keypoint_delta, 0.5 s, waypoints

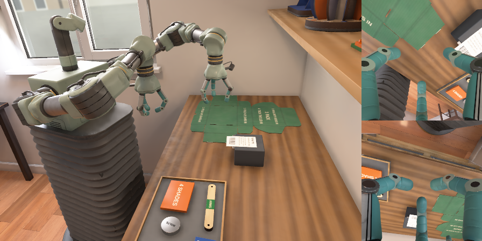R -144 403 871, 0 100 0, 46 0 89, 32, tips 0 -24 132, 21 12 133, -21 12 133. L 119 414 1001, 0 100 0, 89 0 -46, 80, tips 0 48 147, 41 -24 147, -41 -24 146. Base. Camera 622, -3 46 89, 100 7 0

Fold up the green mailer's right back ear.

R496499497498501496502501504t500500500i500500500m500500500 L496498497i500500500m500500500 B514515522
